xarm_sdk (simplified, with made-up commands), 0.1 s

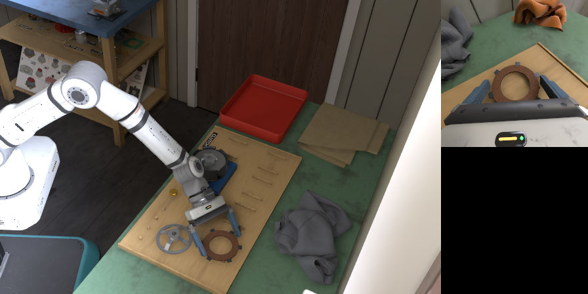R 733 -215 34, 45 -62 -65, -81 -58 -1, 110. Base. Camera 683 -1056 1188, 3 73 -68, 100 1 5
arm.set_servo_cartesian([733.2, -214.5, 34.2, -179.4, -49.8, -54.9])
arm.set_gripper_position(850)
base.move(0.0, 0.0, 0.0)

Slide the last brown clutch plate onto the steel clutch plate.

arm.set_servo_cartesian([733.3, -214.6, 34.1, -179.4, -49.8, -54.9])
arm.set_gripper_position(819)
